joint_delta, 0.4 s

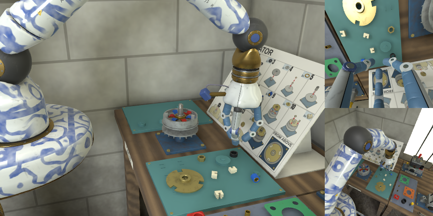R joints 13 43 -1 86 1 52 -61, 576 -122 901, 0 1 -100, 68 73 0, 22, tips 0 -19 147, 17 10 147, -16 10 147. Torso joints 545. Base. Camera 205 -702 1265, 26 88 -40, 96 -29 0

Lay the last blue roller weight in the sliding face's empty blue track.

R563594513393485508400499t500500501i500500500m500500500 B500500500
